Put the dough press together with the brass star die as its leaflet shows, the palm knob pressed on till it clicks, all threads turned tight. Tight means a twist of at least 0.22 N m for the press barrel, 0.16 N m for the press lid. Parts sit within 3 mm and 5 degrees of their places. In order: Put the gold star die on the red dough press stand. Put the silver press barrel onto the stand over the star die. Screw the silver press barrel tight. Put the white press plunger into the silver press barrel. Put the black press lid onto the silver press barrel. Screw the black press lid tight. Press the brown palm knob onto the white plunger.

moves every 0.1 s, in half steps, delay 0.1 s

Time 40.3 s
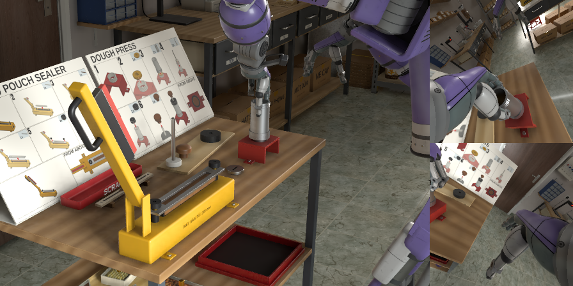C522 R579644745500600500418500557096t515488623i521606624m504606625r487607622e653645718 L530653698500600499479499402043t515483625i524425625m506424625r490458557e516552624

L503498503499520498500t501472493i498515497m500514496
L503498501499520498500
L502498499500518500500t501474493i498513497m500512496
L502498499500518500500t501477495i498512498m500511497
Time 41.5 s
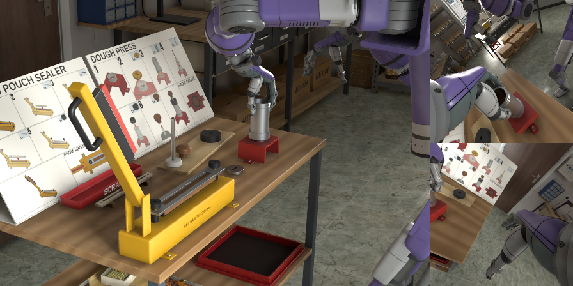C522 R579644745500600500418500557096t515488623i521606624m504606625r487607622e653645718 L530653698500600499425499434042t516482624i524425625m506425625r490457556e513574619

L503500501500600500500t500491499i499504499m500504499e513516586
L502500499500580500500t500501500i499500500m500500501
L500498500500554500500t500501500i500499500m500499500
Lt500501500i500498500m500498500
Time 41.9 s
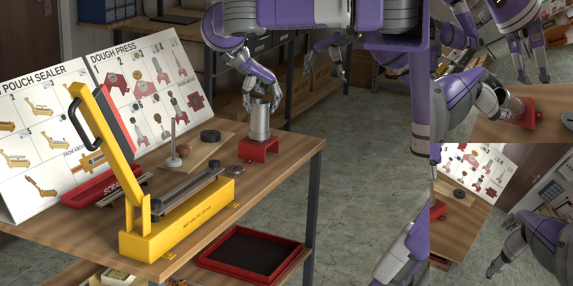C522 R579644745500600500418500557096t515488623i521606624m504606625r487607622e653645718 L530654698501600500400501499044t516484625i524425625m505425626r490457556e516579635

Lt499501500i500497500m500497500
Lt499503500i500496500m500496500
Lt499504500i500496500m500495500r500501504
Lm501497500r500501505
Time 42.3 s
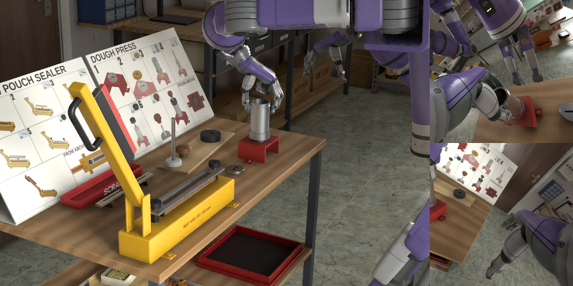C522 R579644745500600500418500557096t515488623i521606624m504606625r487607622e653645718 L530653698501600500400501508050t516486625i524421625m505421626r490457556e516579638

L500500500500492500500t500501500r500501505
L500500500501466502500r500501505e491490471
L499502498501436502500r500501505
L499500498501412502500e486484421
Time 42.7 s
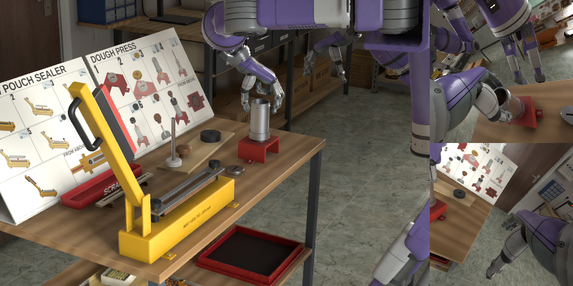C522 R579644745500600500418500557096t515488623i521606624m504606625r487607622e653645718 L531653698500600500400500497055t515489625i524419625m506418626r490459562e515578635

L499500498500396500500
L500498500502396499500e494466424
L500500500502404499500
L500498500502434499500
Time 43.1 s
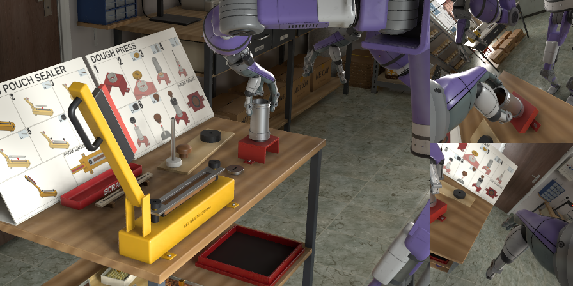C522 R579644745500600500418500557096t515488623i521606624m504606625r487607622e653645718 L530654698499600499426499432055t515489625i524419625m506418626r490460566e513573619

L502498499502462499500
L500500500502478499500
L500500500500480500500e502470510
L500500500500480500500
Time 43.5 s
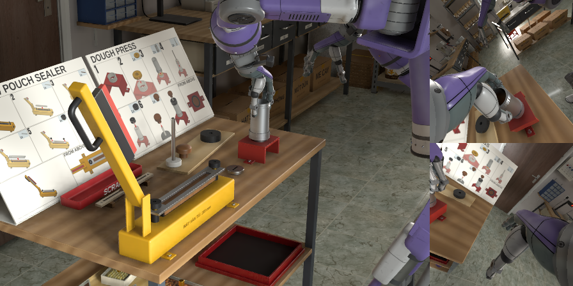C522 R579644745500600500418500557096t515488623i521606624m504606625r487607622e653646718 L530653698500600500455500411055t515489625i524419625m506418626r490460566e513566615

L501498502500482500500
L503502501500482500500
L497500499501480502500e510450535
L497500499501480502500e510454537
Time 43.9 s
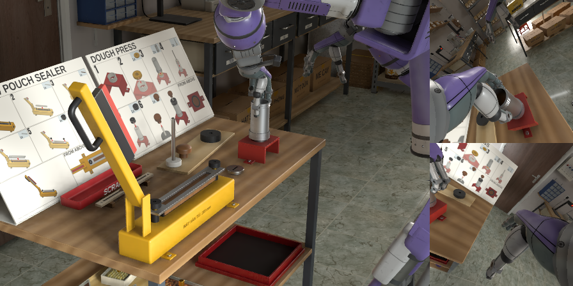C522 R579644745500600500418500557096t515488623i521606624m504606625r487607622e653645718 L530654698500600500468499405055t515489625i524419625m506418626r490460566e514558620

L507500501499484498500
L506500499498482496500
L501500497500466500500
L497500497501446502500
